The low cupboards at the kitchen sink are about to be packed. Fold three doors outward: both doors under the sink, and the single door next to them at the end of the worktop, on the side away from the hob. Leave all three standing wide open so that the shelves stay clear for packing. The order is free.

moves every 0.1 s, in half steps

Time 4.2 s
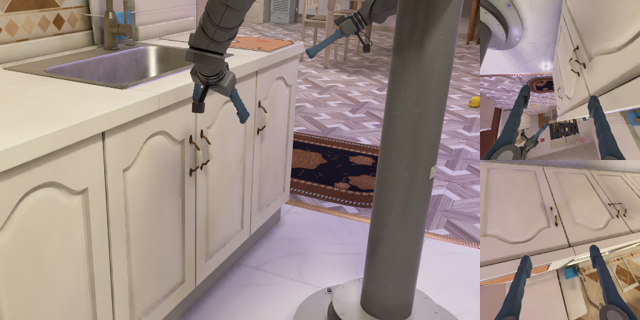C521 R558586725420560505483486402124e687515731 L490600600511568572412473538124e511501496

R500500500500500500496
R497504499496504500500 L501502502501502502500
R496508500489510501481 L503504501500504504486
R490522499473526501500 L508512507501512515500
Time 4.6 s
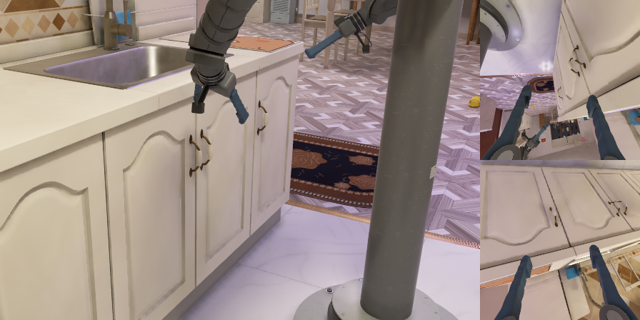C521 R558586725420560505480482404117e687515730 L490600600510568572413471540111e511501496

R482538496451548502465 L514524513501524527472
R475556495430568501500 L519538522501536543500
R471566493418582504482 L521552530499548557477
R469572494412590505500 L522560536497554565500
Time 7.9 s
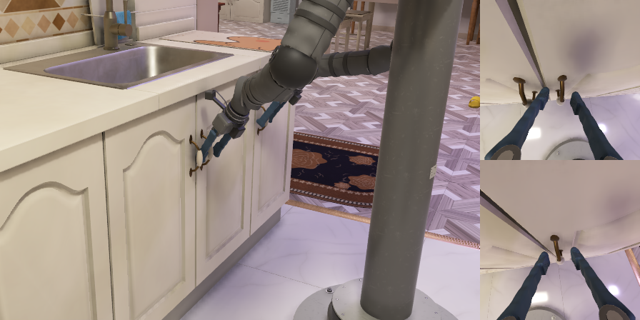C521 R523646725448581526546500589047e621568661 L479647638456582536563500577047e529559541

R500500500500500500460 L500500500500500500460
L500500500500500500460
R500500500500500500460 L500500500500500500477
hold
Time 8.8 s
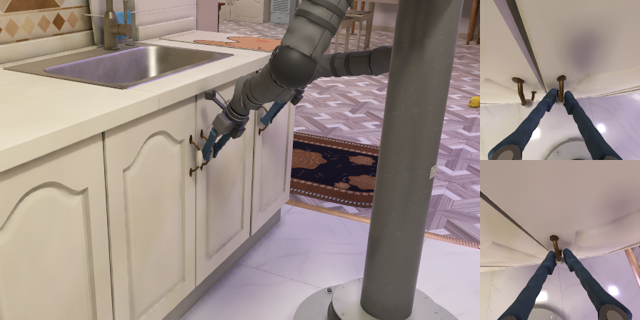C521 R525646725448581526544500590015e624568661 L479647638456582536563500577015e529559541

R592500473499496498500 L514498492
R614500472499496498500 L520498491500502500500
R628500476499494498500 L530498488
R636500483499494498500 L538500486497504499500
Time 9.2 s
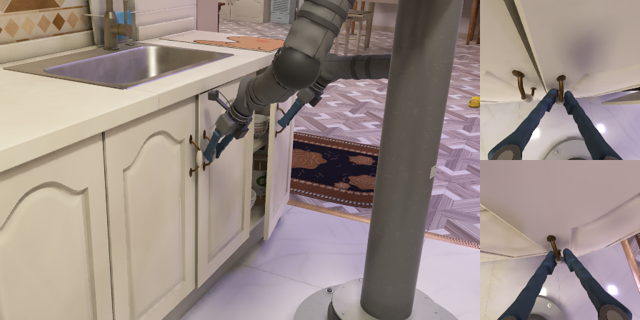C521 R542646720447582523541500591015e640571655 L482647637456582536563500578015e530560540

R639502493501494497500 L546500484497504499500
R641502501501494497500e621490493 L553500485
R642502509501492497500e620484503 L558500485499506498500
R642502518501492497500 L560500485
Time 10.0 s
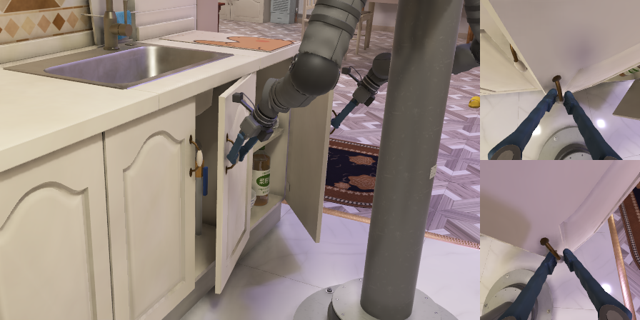C521 R587646724446582517531500595015e682564661 L500647633458583536565500576015e539561533

R628502565501490497500e592446568 L563500495
R626502573501490497500e580444572 L564500497499504498500
R620502583501490497500e566444576 L565500499
R616502592502490499500e551448577 L564500501499506498500
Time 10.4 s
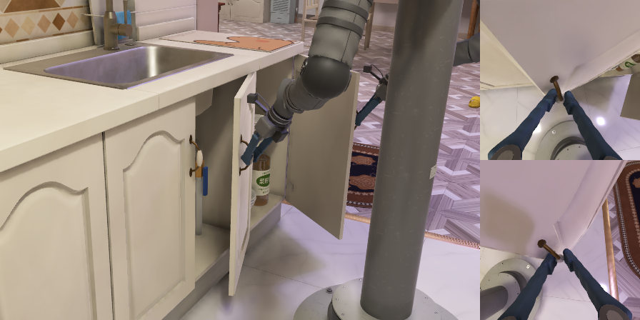C521 R608646734445583513524501597015e696555673 L510647632458584536566501575015e545562531

R609502600502490499500e532454576 L563500502
R604502607502490499500e514466572 L559500504
R596502614502490499500 L556500506
R590502620502490499500 L551500506502504499500
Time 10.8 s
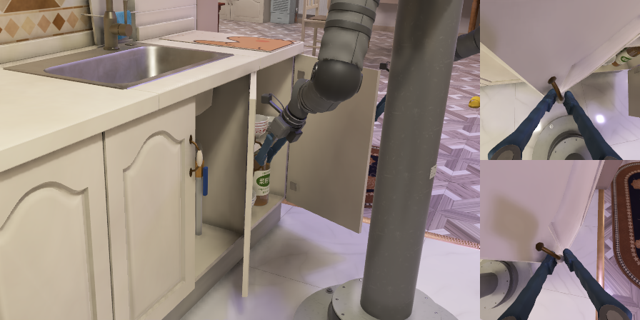C521 R625646750444583509516501599015e700548685 L520647632459584536567501574015e550563530

R581502624502490499500 L541500508
R572504625502490499500 L533500507
R558504614502490499500 L525500505
R545502599500492500500 L518500504
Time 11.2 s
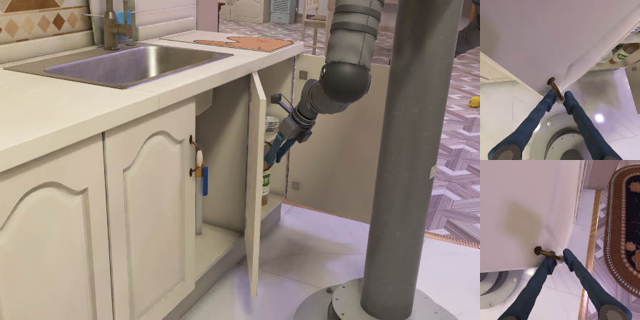C521 R637646769444582505509500600015e692547698 L526647633460584537568500574015e554563530

R528502569500496500500 L511500503
R518502545502498499512 L506500503500504500512
L504500503
R504502511502502499500
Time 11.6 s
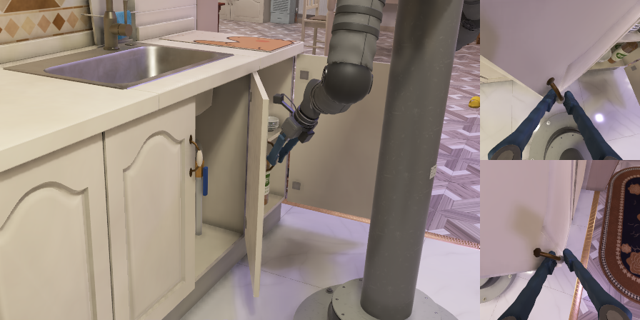C521 R641646778443582503505500600015e684546707 L527647633460584537568500573015e555563530

hold
hold
hold
hold
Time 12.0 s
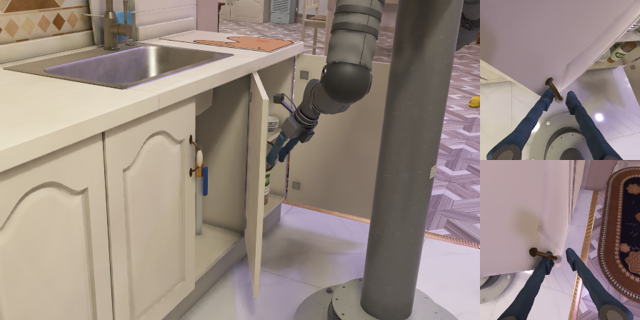C521 R641646779443582504506500600027e684546707 L528647633460584538569500572027e554563530

hold
R509498500 L505498493
R522496499 L512498484
R548488497 L523492463500506500500
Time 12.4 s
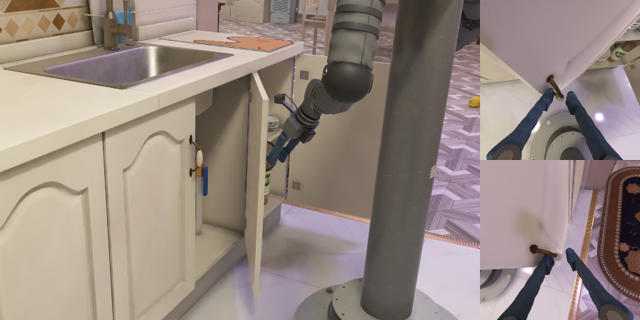C521 R643645779443582504506500600027e685546706 L529646632460584538569500572027e555563529

R572478495 L524486439500514500500
R587462493 L502478419500532500500e428438414
R594446492500500500503 L472472411500548500500e376410406
R590434494 L432470421500560500500e335388423
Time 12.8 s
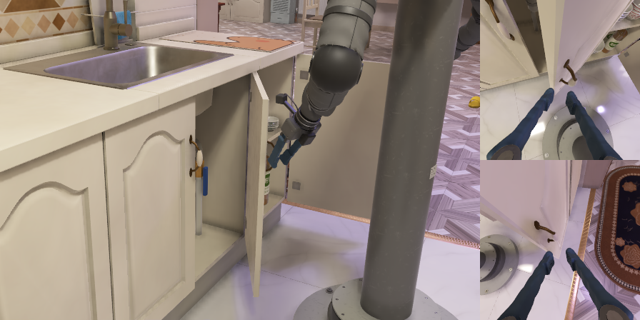C521 R657639778444582504507500600027e693542704 L528643619468584544581500558027e546555517

R580432493498500501540 L406470440499564498500
R560444497498500501540 L389472467499566498500
R539460497498498501540 L382472496499566498500
R520478498500500500540 L395472532499566498500e354412554
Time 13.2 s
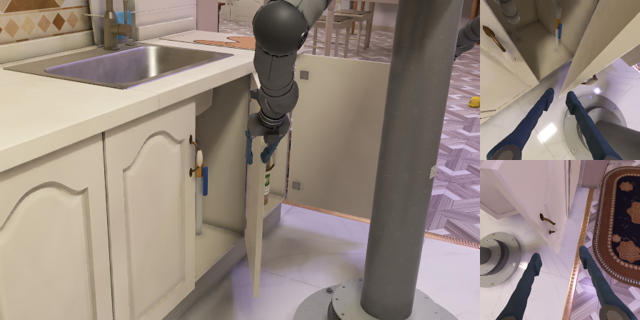C521 R667630777444582504507500600089e702536702 L512639615486584552597500525027e519537512

R509490500501500502540 L414472567500566500500e375436579
R504496500500500500523 L455474593502566499500e396458598
R502500499 L494476601502564499500e411470608
L539482584500560500500e433478595
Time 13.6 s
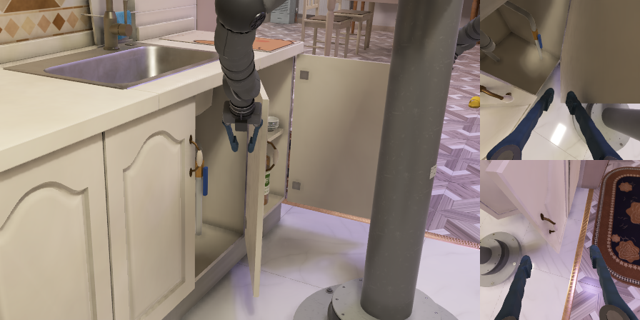C521 R667630777444582504507500600124e703535701 L506635629506584554599500488027e501529526

L569488556500556500500
L591494530500548500500
L604498516500542500500
L611500512500530500500
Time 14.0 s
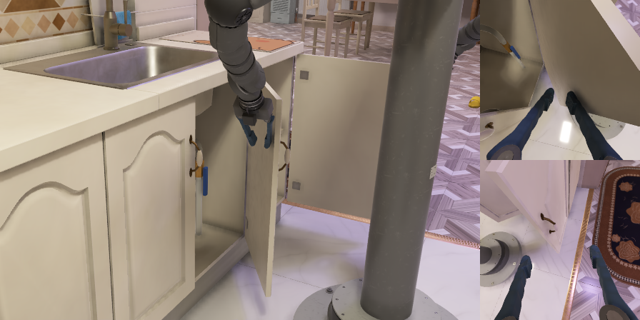C521 R667630777444583504507500600124e703535701 L520634634520584551593501462027e495528536

L616500512
L620500519499508498500
L621498525
L617500534
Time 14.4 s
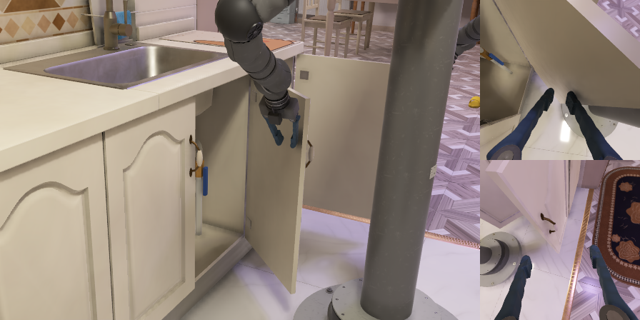C521 R667630777444582504507500600124e703535701 L539634638523584549590500457027e500535537

L617500539
L614498547
L611498553
L608498560
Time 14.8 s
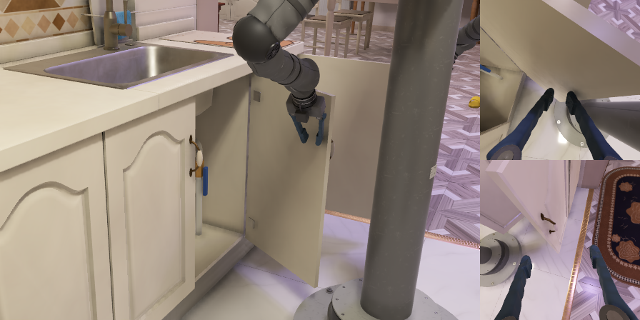C521 R667630777444582504507500600124e703535701 L558634645524584549590500457027e509546542

L603500564
L599500569
L595500574
L586498574
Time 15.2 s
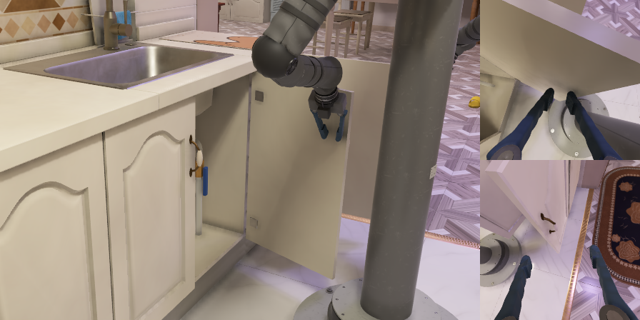C521 R667630777444583504507500600124e703535701 L574634657523584549590500457027e519556552

L577498574
L565498569
L556498565503500501500
L547500557
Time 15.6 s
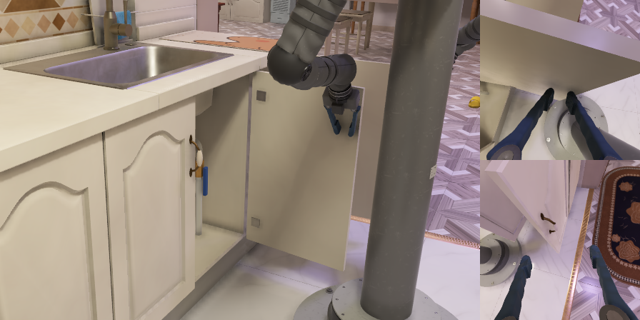C521 R667630777444583504507500600124e703535701 L584634668523584549590500457027e528562564

L538500550e529512550
L533500544500500500500
L528500539
L519500531
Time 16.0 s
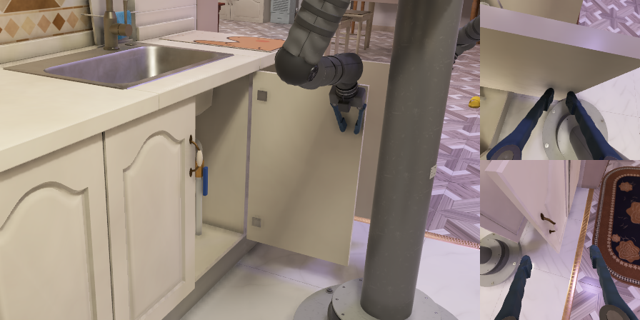C521 R667630777444583504507500600124e703535701 L590634675523584550590500457027e533564571

L513498520
L506500511
hold
hold
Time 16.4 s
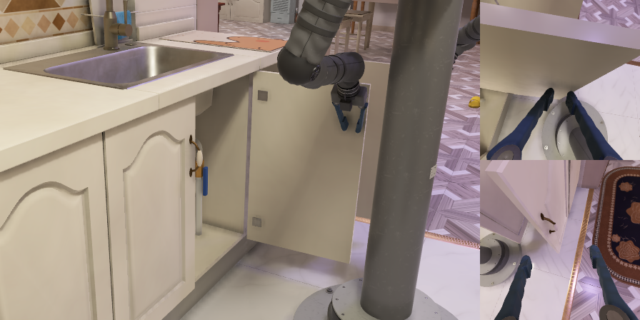C521 R667630777444582504507500600124e703535701 L591634677523584550590500457027e535564574

hold
L495498491
L488496477
L462496450502498499500
L434496424504498498500
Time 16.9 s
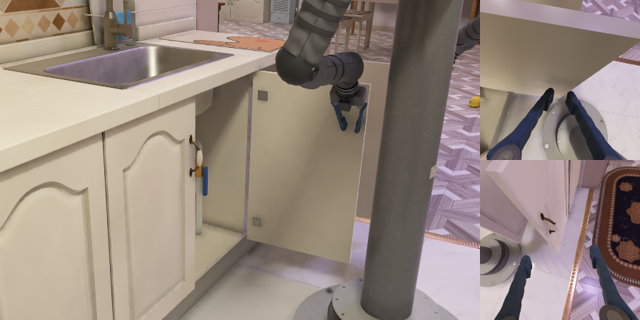C521 R667630777444582504507500600124e703535701 L589634674523584550591500458027e533564571

L400496409507498496500
L377498403511496494500
L360500405513492495500
L351502410513486495503
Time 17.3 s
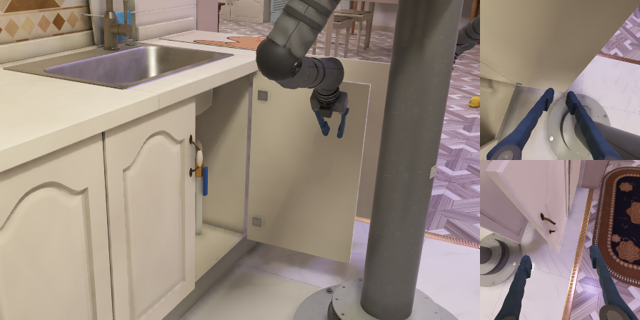C521 R667630777443582504507500600124e703535701 L571634659524581554592500460027e520557552

L346502413510474497503
L345502416505462497506
L350504417502448499500
L355504422498440501511e527472399
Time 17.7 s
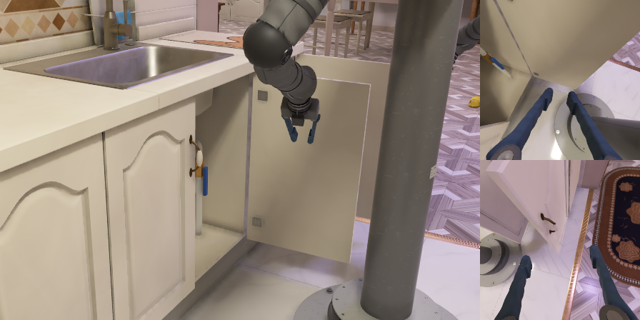C521 R667630777443582504507500600124e703535701 L546634645514578561598500478033e515547533

L361504425496434502500e541482412
L369504430494432501504
L374504432493430499500
L376506431491430500500
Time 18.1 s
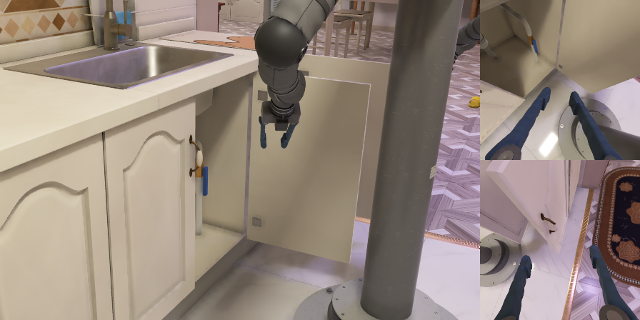C521 R667630777443582504507500600124e703535701 L524634633492580560599499515042e521545520

L373506430493428499500
L368508428493430499500
L359512433493430499500
L352518442495436498500
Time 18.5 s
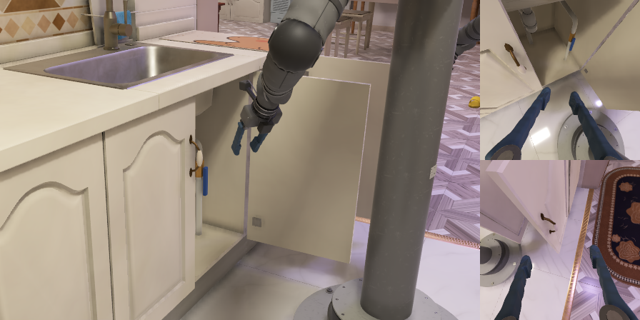C521 R667630777443582504507500600124e703535701 L503636622471582549586499551042e527545515

L358528465497450499500e496516527
L368536492498464501500e482520546
L397538520
L424536532
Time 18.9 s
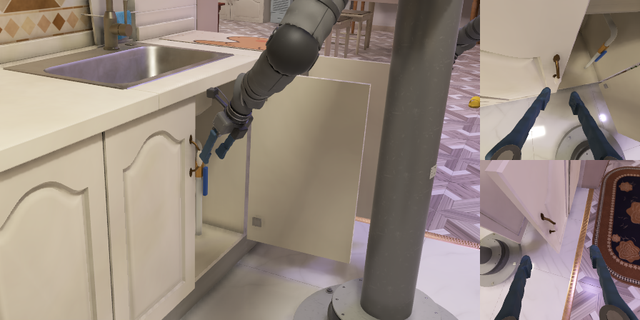C521 R667630777444582504507500600124e703535701 L481641619461583540572500570042e525548521

L453528530
L471518522
L486510512
hold
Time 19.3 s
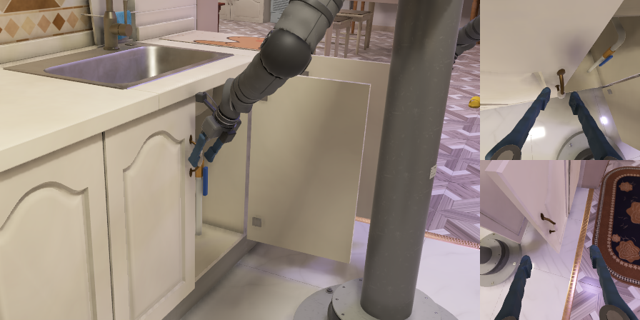C521 R667630777444583504507500600124e703535701 L475645623461583539571500571042e523550527

hold
L501500502
hold
hold
L491506509
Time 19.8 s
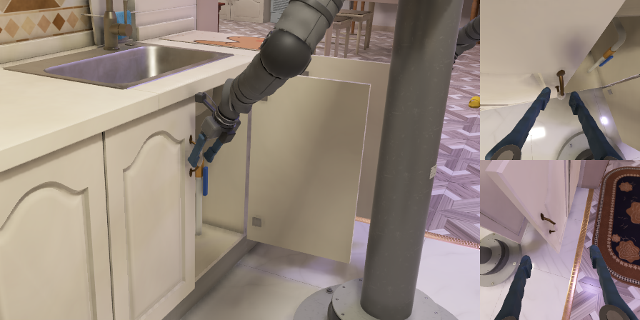C521 R667630777444582504507500600124e703535701 L475645623460583539571500571042e523550528

L484512516500500500460
L485512515500500500460
L491508509500500500460
hold
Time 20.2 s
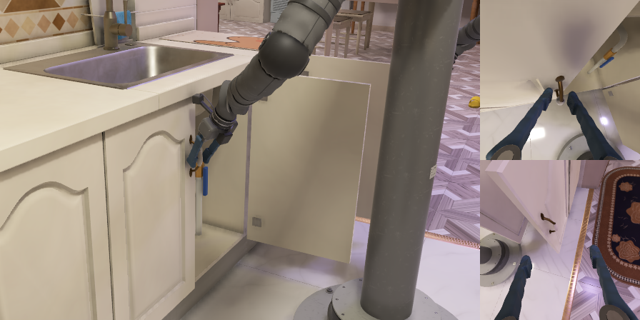C521 R667630777444582504507500600124e703535701 L472646625460583539571500571021e522552530

L498502501500500500467
hold
hold
L503500494
L512500489
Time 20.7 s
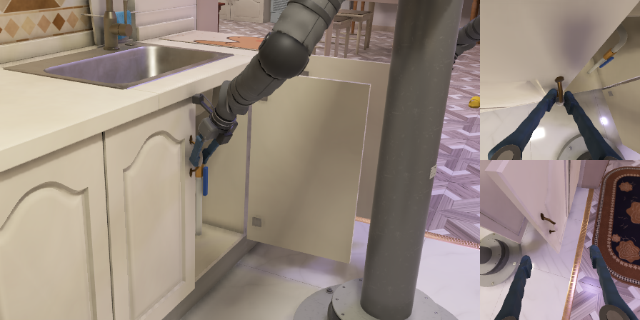C521 R667630777444582504507500600124e703535701 L473646625461583540571500570015e522552531

L531500474
L553500455499502498500
L576500434499504498500
L589500417497506499500
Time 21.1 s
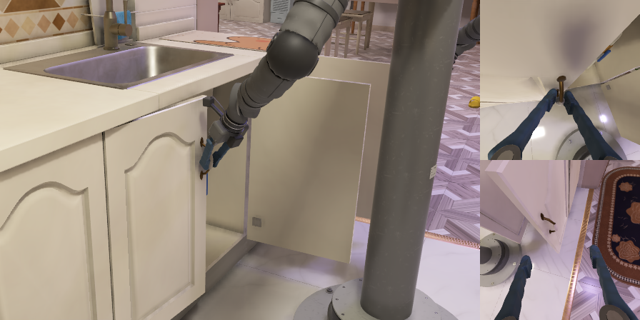C521 R667630777444582504507500600124e703535701 L482646618462583541572499569015e526550524

L595500403498506501500e544466410
L592500393498506501500
L586500385497506499500
L580500379497508499500
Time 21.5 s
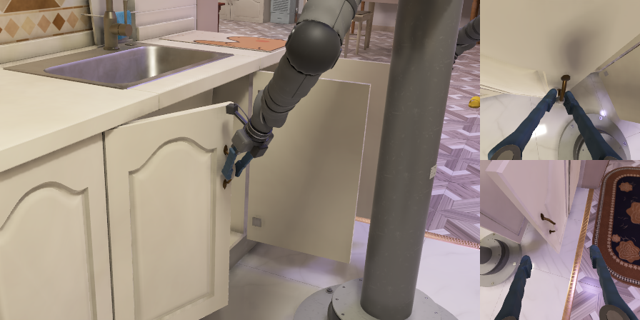C521 R667630777443582504507500600124e703535701 L498646601464583542576499566015e534544509

L570500373497508499500
L563500368498508501500
L552500365496508502500
L544502362496510502500
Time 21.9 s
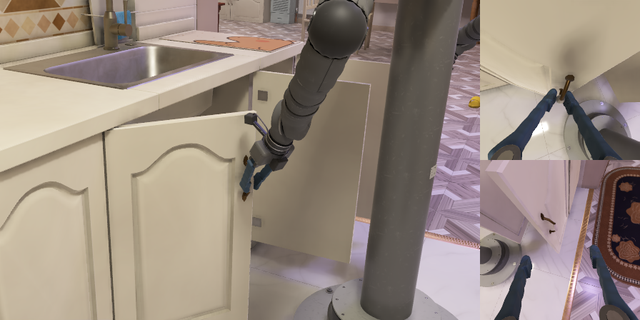C521 R667630777443582504507500600124e703535701 L510646581467583545579499561015e542534495

L534502361496510500500
L525502357496510500500
L515502355496510502500
L505502354496512502500
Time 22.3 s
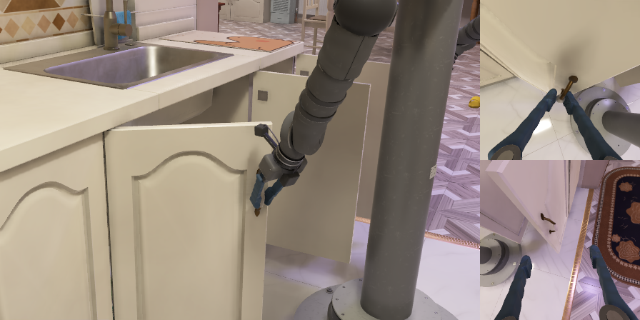C521 R667630777443582504507500600124e703535701 L516646558471583547584499555015e551523486

L493502353496512502500
L484502354496512502500
L474502352497512504500
L465502355497512504500e545496494
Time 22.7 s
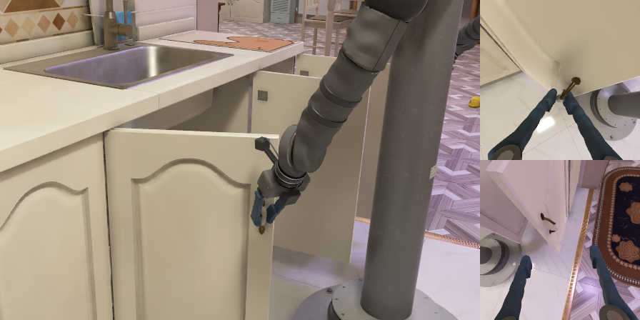C521 R667630777443582504507500600124e703535701 L515646534475583549588499547015e561517481

L455502358497512504500
L446502363498512501500
L436502366499512503500
L431502373499512503500
